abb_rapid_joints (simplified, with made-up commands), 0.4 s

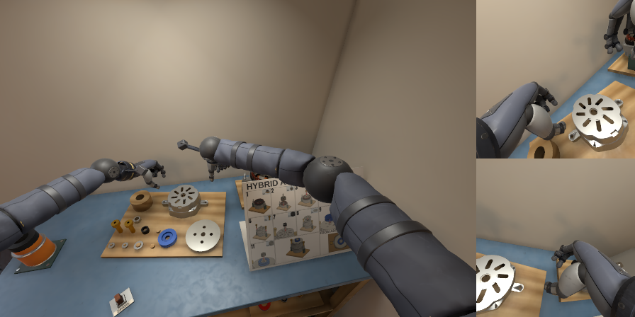R joints 83 2 -94 57 50 -68 86, 706 26 177, 5 13 -99, 95 -32 0, 42, tips 15 16 125, 23 79 127, 6 68 123, -10 40 66, -21 39 60. L joints 71 44 -82 69 85 -30 9, 713 243 151, 13 -26 -96, -94 26 -20, 24, tips 15 -20 124, 15 -73 125, 7 -44 74, -10 -40 66, -21 -39 60. Torso joints 808. Base. Camera 137 -8 674, 79 -8 -60, -10 -99 0
T_ROB_R: MoveAbsJ [83.2,2.5,-94.1,56.6,50.5,-67.5,85.6], v10, fine, tool0;
T_ROB_R: g_MoveTo 42.0;
T_ROB_R: Set_thumb [14.7,16.5,125.2];
T_ROB_R: Set_index [23.0,79.2,126.9];
T_ROB_R: Set_middle [5.8,67.7,122.6];
T_ROB_R: Set_ring [-10.0,40.2,66.1];
T_ROB_R: Set_little [-21.3,39.1,59.7];
T_ROB_L: MoveAbsJ [71.0,44.5,-81.9,69.1,84.7,-30.4,8.6], v10, fine, tool0;
T_ROB_L: g_MoveTo 23.6;
T_ROB_L: Set_thumb [14.7,-19.9,124.2];
T_ROB_L: Set_index [14.9,-73.3,124.9];
T_ROB_L: Set_middle [6.7,-43.7,74.0];
T_ROB_L: Set_ring [-9.5,-39.7,65.7];
T_ROB_L: Set_little [-21.0,-38.8,59.8];
Set_torso [808.2];
Set_base [0.0,0.0,0.0];

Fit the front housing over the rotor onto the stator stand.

T_ROB_R: g_MoveTo 70.1;
T_ROB_R: Set_thumb [14.7,-12.1,122.8];
T_ROB_R: Set_index [15.7,105.8,123.6];
T_ROB_R: Set_middle [6.2,42.9,76.0];
T_ROB_R: Set_ring [-10.0,40.2,66.2];
T_ROB_R: Set_little [-21.6,38.6,59.2];
T_ROB_L: MoveAbsJ [71.0,44.5,-81.9,69.1,84.6,-30.4,8.6], v10, fine, tool0;
T_ROB_L: Set_thumb [14.7,-19.9,124.3];
T_ROB_L: Set_index [14.8,-73.3,124.9];
T_ROB_L: Set_middle [6.6,-43.0,73.7];
T_ROB_L: Set_ring [-9.6,-39.7,65.7];
T_ROB_L: Set_little [-20.6,-38.6,59.4];
